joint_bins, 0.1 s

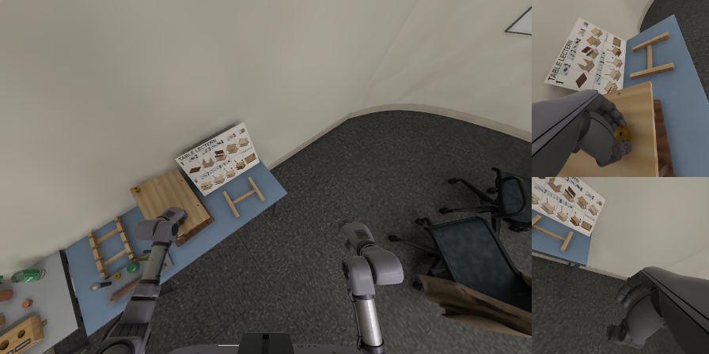R joints -35 8 138 0 -70 0, 272 -304 353, -6 -12 -99, 99 8 -7, 40, tips 15 19 124, 23 74 125, 5 74 125, -11 40 66, -27 38 59. L joints -13 23 91 24 -53 -22, 354 419 185, -17 20 -97, -93 31 22, 21, tips 15 -30 124, 22 -66 125, 5 -64 124, -12 -42 55, -28 -41 51. Torso joints 765. Base. Head 0 67. Camera 218 0 1074, 39 0 -92, 0 -100 0

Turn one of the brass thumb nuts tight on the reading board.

128 128 128 128 128 128 107 128 128 128 128 128 128 128 128 128 128 128 128 128 128 128 130 132 126 143 124 109 15 128 128 128 128 127 129 128 128 128 128 128 128 128 128 128 128 128 128 128 128 128
